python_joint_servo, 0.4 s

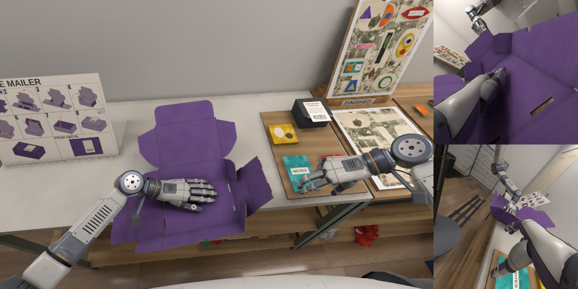R joints -14 51 14 109 103 -87 -76, 350 -324 961, 2 24 -97, 9 97 24, 93, tips 15 -6 125, 24 101 126, 6 102 125, -10 40 67, -22 39 60. L joints 12 29 -36 93 81 -62 -73, 405 61 813, 1 -29 -96, 2 96 -29, 28, tips 56 -104 74, 27 -142 99, 4 -152 104, -17 -143 99, -40 -123 85. Torso joints 797. Base. Head -6 52. Camera 121 -8 1502, 62 -6 -79, -10 -100 0
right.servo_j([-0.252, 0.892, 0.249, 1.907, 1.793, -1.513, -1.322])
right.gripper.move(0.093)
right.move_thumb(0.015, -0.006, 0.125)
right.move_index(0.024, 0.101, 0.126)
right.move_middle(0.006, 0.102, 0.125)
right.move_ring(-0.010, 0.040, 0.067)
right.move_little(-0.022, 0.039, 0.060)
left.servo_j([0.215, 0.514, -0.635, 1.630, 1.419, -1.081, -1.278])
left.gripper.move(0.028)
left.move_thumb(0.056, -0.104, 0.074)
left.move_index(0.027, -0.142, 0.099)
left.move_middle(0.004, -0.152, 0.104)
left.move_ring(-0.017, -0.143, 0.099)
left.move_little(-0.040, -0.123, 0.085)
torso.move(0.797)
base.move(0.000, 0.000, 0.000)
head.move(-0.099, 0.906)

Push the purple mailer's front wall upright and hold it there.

right.servo_j([0.071, 0.911, -0.106, 2.224, 1.462, -1.438, -0.695])
right.gripper.move(0.076)
right.move_thumb(0.015, 0.000, 0.125)
right.move_index(0.024, 0.093, 0.125)
right.move_middle(0.006, 0.093, 0.125)
right.move_ring(-0.009, 0.040, 0.066)
right.move_little(-0.021, 0.039, 0.060)
left.servo_j([0.256, 0.532, -0.658, 1.743, 1.315, -1.123, -1.077])
left.gripper.move(0.016)
left.move_index(0.027, -0.143, 0.097)
left.move_middle(-0.001, -0.128, 0.123)
left.move_ring(-0.017, -0.144, 0.098)
torso.move(0.796)
